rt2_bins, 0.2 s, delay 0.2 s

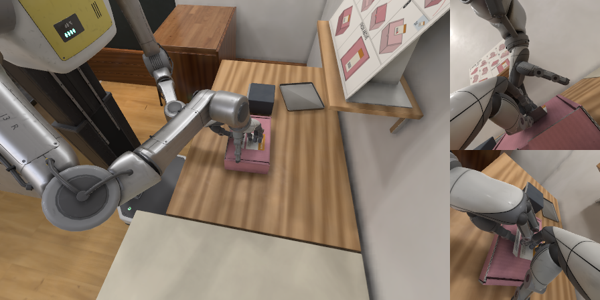R 579 -39 912, 9 -24 -97, 28 94 -21, 104, tips 9 -10 133, 26 112 135, 7 113 135, -12 113 131. L 546 11 914, 73 9 -67, -67 -7 -74, 10, tips 16 -37 134, 25 -63 135, 7 -64 135, -11 -60 131. Base. Camera 642 -453 1478, -18 56 -81, 96 27 -3

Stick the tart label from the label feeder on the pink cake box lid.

0 128 128 128 128 128 128 0 128 128 128 128 128 128 128 128 128 128 128 128 122 127 128 127 136 128 223 128 126 127 128 128 128 128 128 128 128 128 128 128 128 128
